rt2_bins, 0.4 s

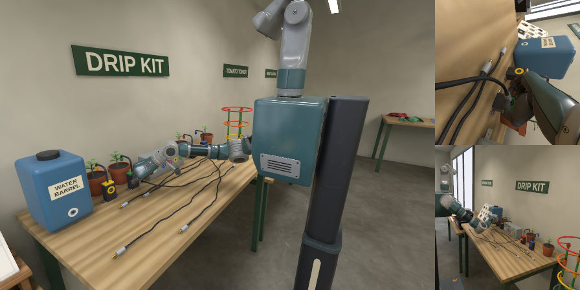R 679 58 42, 67 -4 -74, 6 100 0, 3, tips 17 34 106, 18 59 109, 7 46 63, -11 43 55, -22 42 50. Base. Camera -75 616 513, 48 -82 -31, -86 -51 2

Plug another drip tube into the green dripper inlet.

0 134 128 128 128 128 128 254 128 127 128 128 129 128 128 128 128 128 128 128 128 128 128 128 128 128
